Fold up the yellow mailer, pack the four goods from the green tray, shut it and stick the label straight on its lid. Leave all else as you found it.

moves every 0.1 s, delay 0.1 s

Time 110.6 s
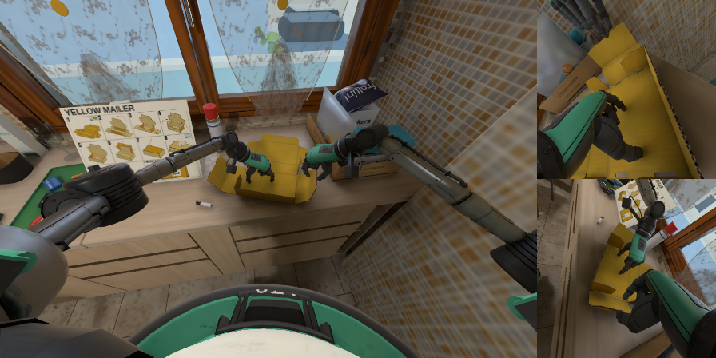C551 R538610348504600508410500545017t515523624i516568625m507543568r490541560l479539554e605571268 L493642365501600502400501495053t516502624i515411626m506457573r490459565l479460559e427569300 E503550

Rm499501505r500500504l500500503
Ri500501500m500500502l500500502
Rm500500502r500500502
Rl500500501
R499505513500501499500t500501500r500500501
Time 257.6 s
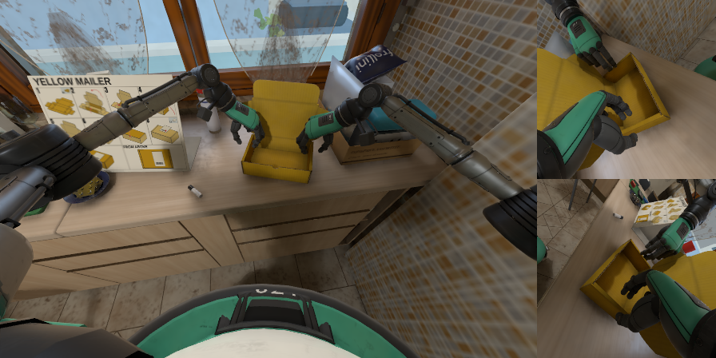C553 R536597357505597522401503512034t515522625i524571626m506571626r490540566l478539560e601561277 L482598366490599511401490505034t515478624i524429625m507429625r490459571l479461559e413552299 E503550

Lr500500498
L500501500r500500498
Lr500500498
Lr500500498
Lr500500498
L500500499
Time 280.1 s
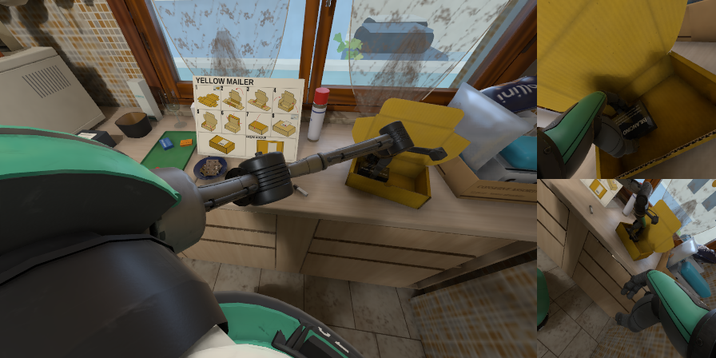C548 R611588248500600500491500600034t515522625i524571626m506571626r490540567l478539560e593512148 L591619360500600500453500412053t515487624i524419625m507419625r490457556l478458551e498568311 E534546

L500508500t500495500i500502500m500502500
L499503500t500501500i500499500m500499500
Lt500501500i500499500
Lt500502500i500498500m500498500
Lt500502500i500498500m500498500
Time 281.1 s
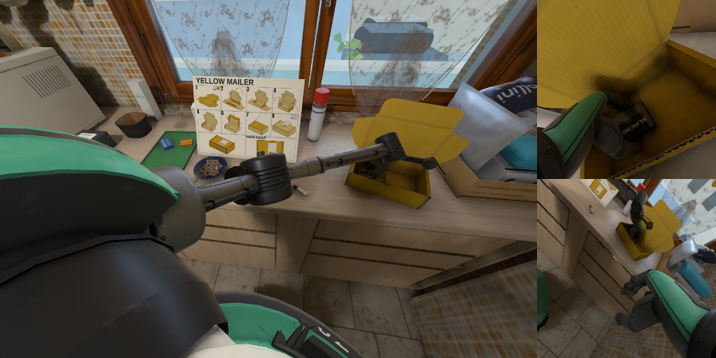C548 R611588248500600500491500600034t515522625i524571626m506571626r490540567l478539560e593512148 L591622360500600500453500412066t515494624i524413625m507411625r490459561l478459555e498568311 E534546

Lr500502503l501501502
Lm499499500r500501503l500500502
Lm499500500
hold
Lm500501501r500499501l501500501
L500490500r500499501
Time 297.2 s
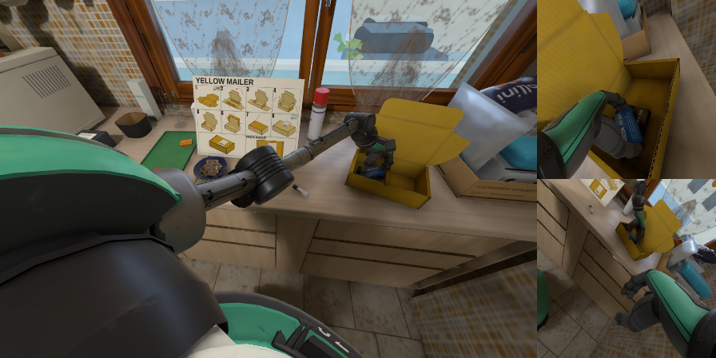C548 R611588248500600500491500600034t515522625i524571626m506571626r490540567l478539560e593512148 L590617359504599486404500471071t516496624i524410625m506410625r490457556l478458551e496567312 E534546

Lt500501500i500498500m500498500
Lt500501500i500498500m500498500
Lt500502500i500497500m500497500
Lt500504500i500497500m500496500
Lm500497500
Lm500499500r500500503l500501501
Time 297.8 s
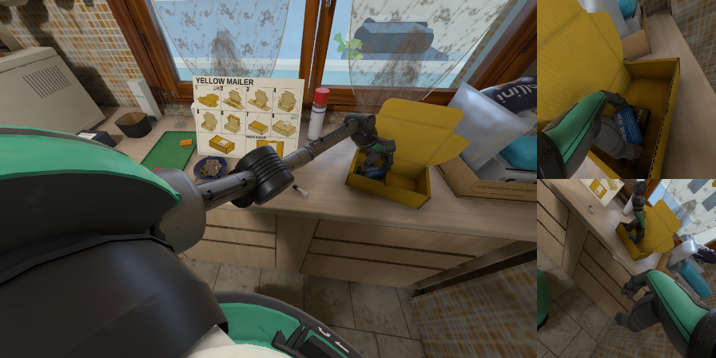C548 R611588248500600500491500600034t515522625i524571626m506571626r490540567l478539560e593512148 L590617359504599486404500471079t515500624i524406626m506405625r490457556l478458551e496567312 E534546

Lr500501504l500502505
Lr500502507l500501504
Ll501501506
Lr500500503
Lr500500502l501501504
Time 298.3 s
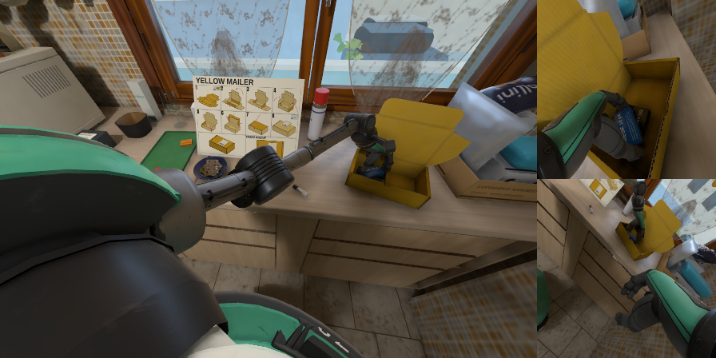C548 R611588248500600500491500600034t515522625i524571626m506571626r490540567l478539560e593512148 L590617359504599486404500471081t515502624i524405626m506405625r490459563l478460556e496567312 E534546

Lr500500502l500500502
L500497500r500501502
L500487500l500500501
L500474500r500501501
L500467500
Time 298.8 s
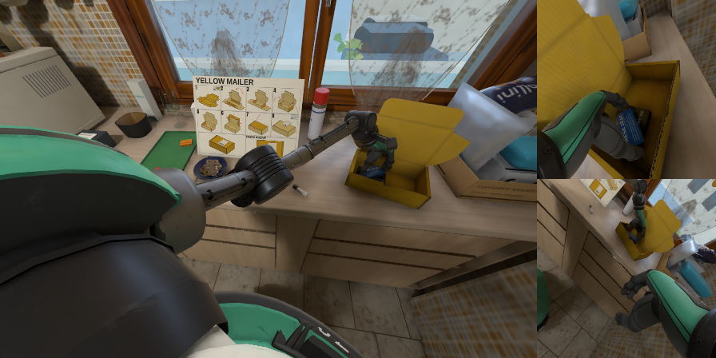C548 R611588248500600500491500600034t515522625i524571626m506571626r490540567l478539560e593512148 L590612359504599487404500471081t515502624i524405626m506405625r490460566l479461560e496567313 E534546

L496467500t500497500i500502500m500503500
L478475501500499500500t500491500i500508500m500508500
L457484501500497501500t499488500i500511500m500512500e459526510
L444493502500493501500t499497500i499500500m500502500e446530510
L440497503500490501500t500495500i500502500m500503500r500500499l500500499
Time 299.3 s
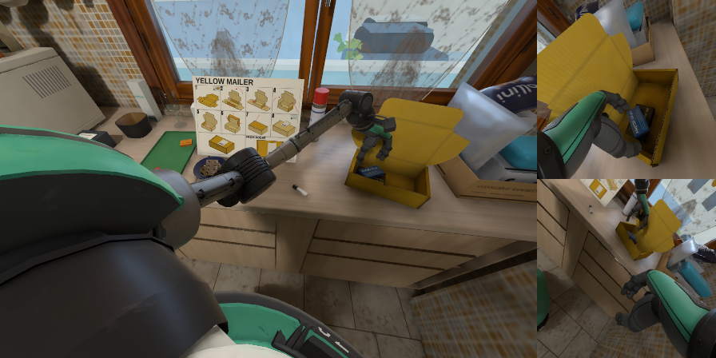C548 R611588248500600500491500600034t515522625i524571626m506571626r490540567l478539560e593512148 L577601360505599488406500466063t515492624i524413626m506414626r490460566l479461560e482574317 E534546

L440500504500488502500t500499500i500502500m500502500r499500500l501500500
L441501505500487502500t500496500i500503500m500505500r499500500
L442501505500487502500i500504500r500500501
L441501505500487502500t500496500i500501500r501500500
L441500505499487502500t501489499i500505500m500505499r500499498l500500498
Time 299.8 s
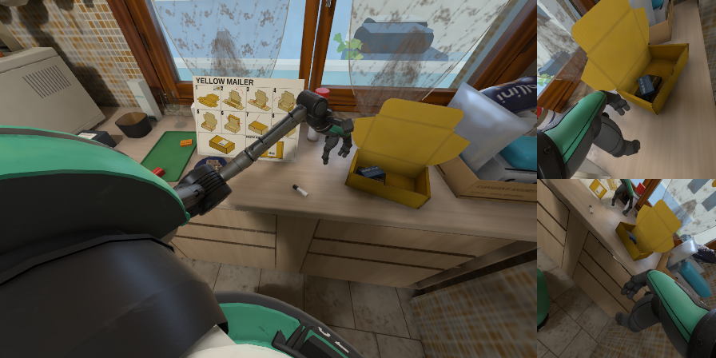C548 R611588248500600500491500600034t515522625i524571626m506571626r490540567l478539560e593512148 L547601363505599490416499446057t515489625i524416626m506417626r490460566l479461560e456584316 E534546

L441500505499487502500t500501500i500499500m500501500r500499500l499500500
L441501505500487502500t500502500i500501500r500500501l500500501
L441501506500487502500m500498500l500500501
L441501506500487501500t500502500
L442501506500487501500i500501500
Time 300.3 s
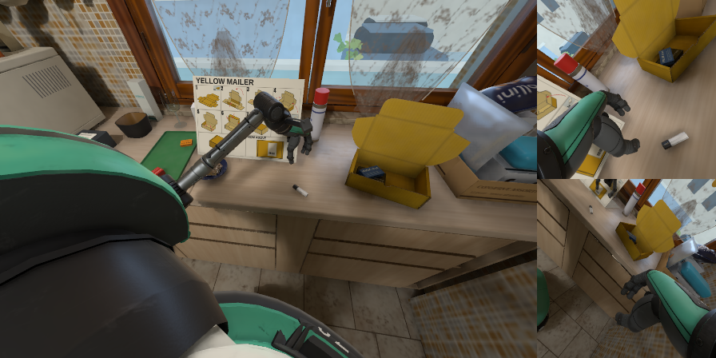C548 R611588248500600500491500600034t515522625i524571626m506571626r490540567l478539560e593512148 L518601366506600492430498428055t515488624i524417626m506418625r490460566l479461560e433586310 E534546

L442502506500487502500
L441501507500488502500
L441501507500487502500
L441501507500487502500
L441502507500487502500
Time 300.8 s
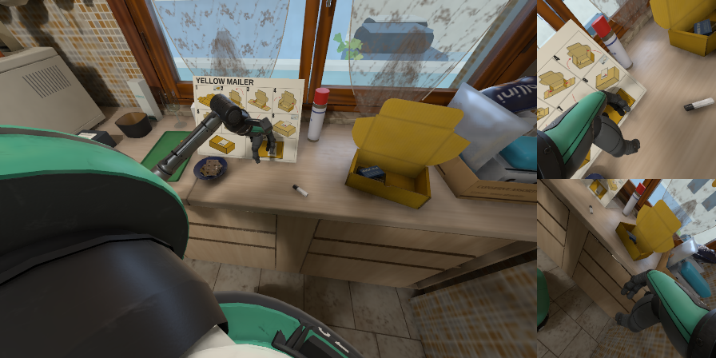C548 R611588248500600500491500600034t515522625i524571626m506571626r490540567l478539560e593512148 L489601369505600494448498415055t515488624i524418626m506418625r490460566l478461560e414583299 E534546

L441502508500487502500
L442502508500487502500
L442502508501487502500
L441502507501487502500
L440502507500487502500
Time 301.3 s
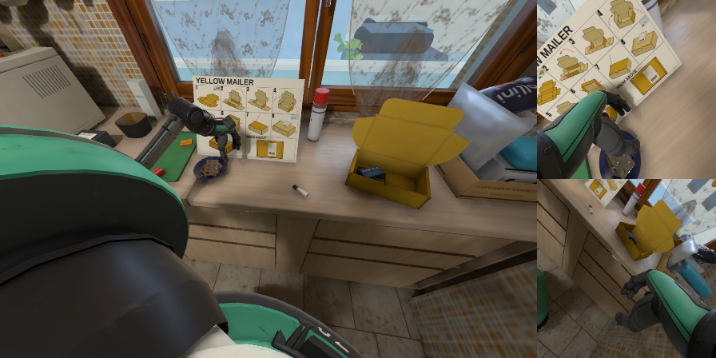C548 R611588248500600500491500600034t515522625i524571626m506571626r490540567l478539560e593512148 L460602373504600497468498405055t515488624i524418626m506418625r490460566l478461560e405583287 E534546

L441502508500486502500
L441503509500486502500
L442503512500487502500
L443502516501487501500
L446502523501487501500
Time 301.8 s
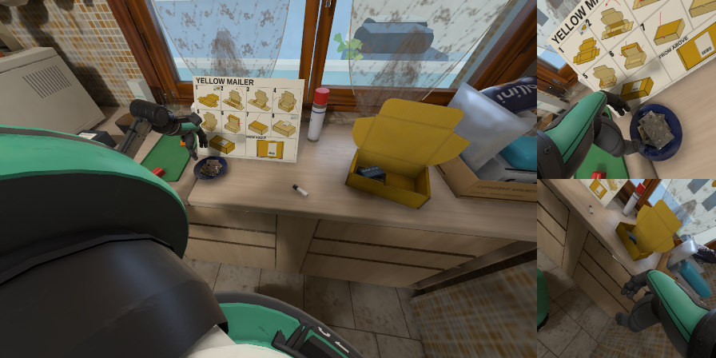C548 R611588248500600500491500600034t515522625i524571626m506571626r490540567l478539560e593512148 L430603379503600498491498400055t515488624i524418626m506418625r490460566l478461560e403584281 E534546

L450503529501487502500
L456503537501487502500
L462504543501486502500
L469505549501486502500
L476507552501488502500
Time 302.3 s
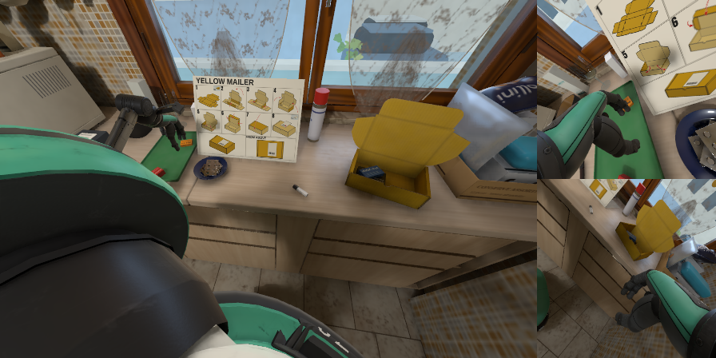C548 R611588248500600500491500600034t515522625i524571626m506571626r490540567l478539560e593512148 L409605398501600499514499401056t515489624i524418626m506418625r490460566l478461560e404577293 E534546

L485510554501492501500
L493512552502495501500
L497508535
L500502515
hold
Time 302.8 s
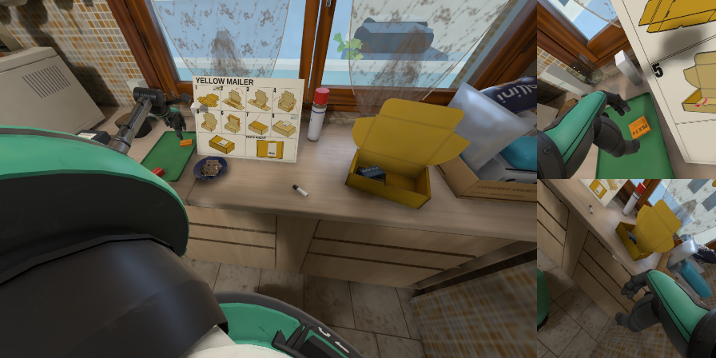C548 R611588248500600500491500600034t515522625i524571626m506571626r490540567l478539560e593512148 L405609418500600499522499402056t515489624i524418626m506418625r490460566l478461560e410569310 E534546

L500499500
hold
hold
L500518501
L499534501
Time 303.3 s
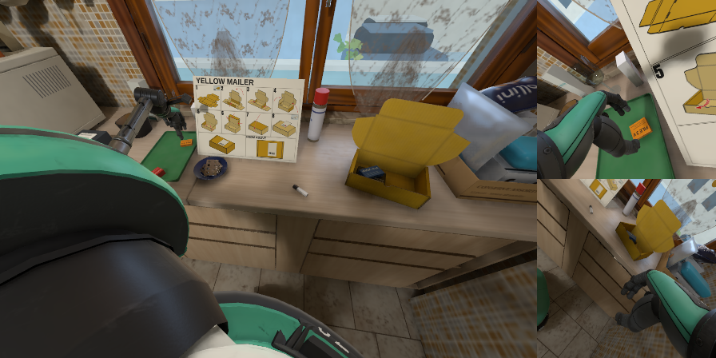C548 R611588248500600500491500600034t515522625i524571626m506571626r490540567l478539560e593512148 L405611418500600500522500402056t515489624i524418626m506418625r490460566l478461560e411569310 E534546

L499535500
L499522500
L500511500
hold
hold
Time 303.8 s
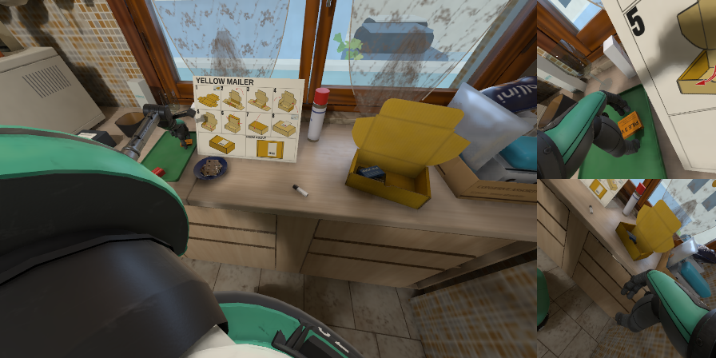C548 R611588248500600500491500600034t515522625i524571626m506571626r490540567l478539560e593512148 L405622418500600500522500402056t515489624i524418626m506418625r490460566l478461560e413572310 E534546

Lt500497500i500502500m500503500
Lt500491500i500508500m500508500
Lt500488500i500512500m500512500
Lt500489500i500512500m500512500
Lt500500499i500502500m500501500
Lt500495499i500503499m500502499r500500499l500500499
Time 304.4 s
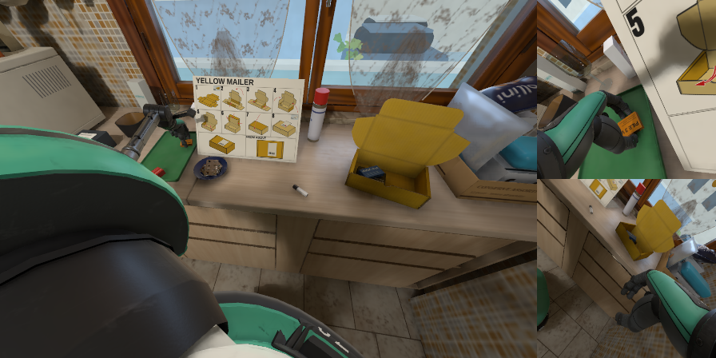C548 R611588248500600500491500600034t515522625i524571626m506571626r490540567l478539560e593512148 L405622418500600500522500402033t515478625i524429626m506430625r490460566l478461560e413572310 E534546

Lt501488497i499505498m500504498r500500497l501500497
Lt501482497i499509498m500508498
L500499500r500500497
L500494500i499509498m499508498r500500497l501500497
L500486498t501485496r500500497
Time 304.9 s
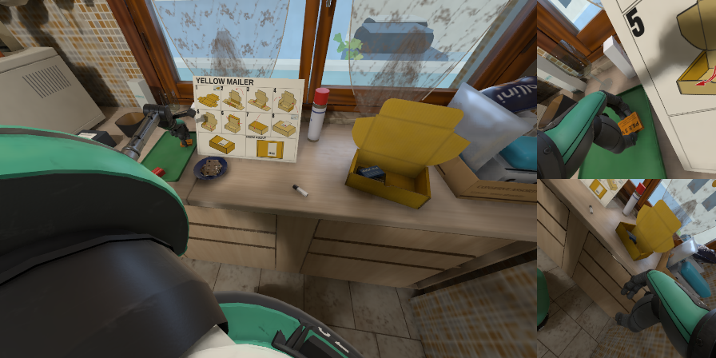C548 R611588248500600500491500600034t515522625i524571626m506571626r490540567l478539560e593512148 L405622418500600500522500402031t515476624i524430625m507429625r490460563l479461557e413572310 E534546

L500473487r500500497
L501465474r500500497l500500498
L506467460499502500500
L511475452499505500500r500499497l500499498
L519483448499508500500
